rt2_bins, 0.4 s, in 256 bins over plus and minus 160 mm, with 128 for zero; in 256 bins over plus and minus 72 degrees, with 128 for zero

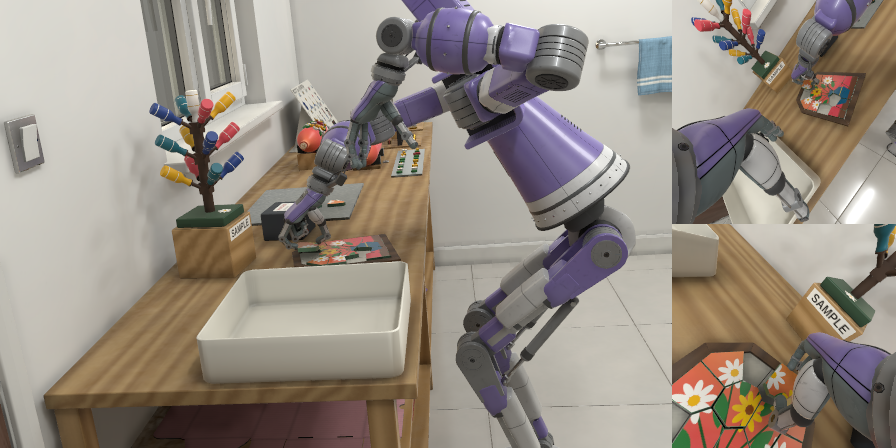R 481 226 31, -9 -4 -100, 90 43 -10, 26, tips 17 19 107, 16 75 107, 6 45 62, -10 43 56. L 231 412 285, -27 18 -94, -94 16 30, 96, tips 15 12 123, 21 -106 124, 4 -106 125, -12 -107 122. Base. Camera -87 1833 560, 28 -92 -27, -96 -26 -11

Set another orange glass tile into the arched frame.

0 126 128 126 128 128 130 225 128 128 128 128 128 128 128 128 128 128 128 128 128 128 128 128 128 128 0 128 128 128 128 128 128 128 128 128 128 128 128 128 128 128
